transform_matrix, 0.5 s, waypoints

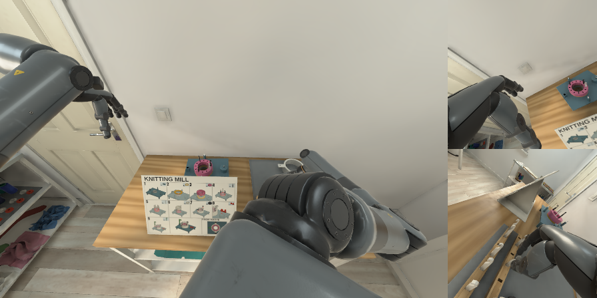R 58 -606 897, 0 0 -100, 87 49 0, 6, tips 25 31 124, 25 62 125, 6 44 75, -13 41 67. L 604 -233 1330, 0 1 -100, -65 76 0, 96, tips 17 13 122, 29 -106 123, 6 -107 125, -18 -107 121. Base. Head -58 42. Camera 94 -71 1587, 39 -63 -67, -85 -53 0
right matrix: -0.488 0.873 -0.004 0.058 0.873 0.488 -0.001 -0.606 0.001 -0.004 -1.000 0.897; gripper: 0.006; thumb: 0.025 0.031 0.124; index: 0.025 0.062 0.125; middle: 0.006 0.044 0.075; ring: -0.013 0.041 0.067
left matrix: -0.762 -0.648 0.004 0.604 -0.648 0.762 0.006 -0.233 -0.007 0.002 -1.000 1.330; gripper: 0.096; thumb: 0.017 0.013 0.122; index: 0.029 -0.106 0.123; middle: 0.006 -0.107 0.125; ring: -0.018 -0.107 0.121
base: 0.000 0.000 0.000
head: -1.013 0.735

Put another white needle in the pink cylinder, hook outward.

right matrix: -0.488 0.873 -0.004 0.058 0.873 0.488 -0.001 -0.606 0.001 -0.004 -1.000 0.898; gripper: 0.000; thumb: 0.025 0.039 0.123; index: 0.024 0.051 0.122; middle: 0.006 0.043 0.076; ring: -0.013 0.040 0.067
left matrix: -0.762 -0.648 0.004 0.604 -0.648 0.762 0.006 -0.233 -0.007 0.003 -1.000 1.330
base: 0.000 0.000 -0.001
head: -1.002 0.731
